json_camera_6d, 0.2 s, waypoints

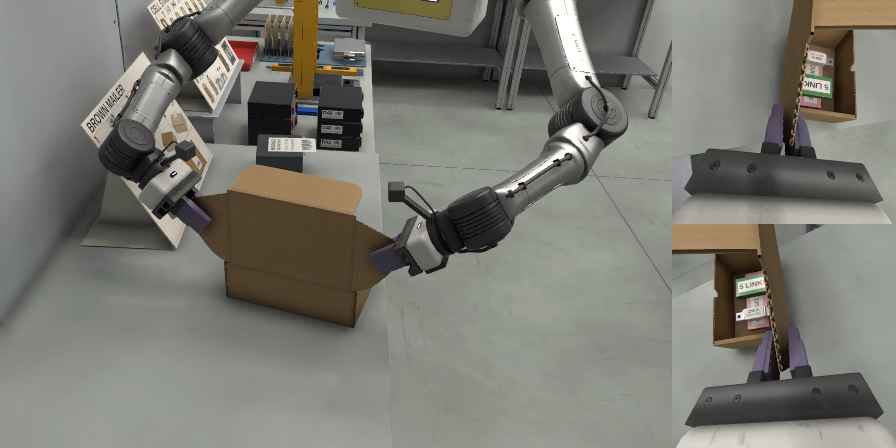R -227 -9 1121, 72 68 14, -31 50 -81, 14. L 75 55 1044, -77 37 51, 31 -49 81, 8. Base. Camera 762, 5 -84 -53
{"right": {"position": [-0.227, -0.009, 1.121], "rotation": [0.626, -0.537, -0.566, -0.309, 0.496, -0.812], "gripper": 0.014}, "left": {"position": [0.075, 0.055, 1.044], "rotation": [-0.553, -0.789, -0.268, 0.307, -0.492, 0.815], "gripper": 0.008}, "base": [0.000, 0.000, 0.000]}

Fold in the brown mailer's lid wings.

{"right": {"position": [-0.227, -0.009, 1.121], "rotation": [0.626, -0.536, -0.566, -0.310, 0.495, -0.812], "gripper": 0.000}, "left": {"position": [0.075, 0.055, 1.044], "rotation": [-0.552, -0.789, -0.269, 0.307, -0.492, 0.815], "gripper": 0.000}, "base": [0.000, 0.000, 0.000]}
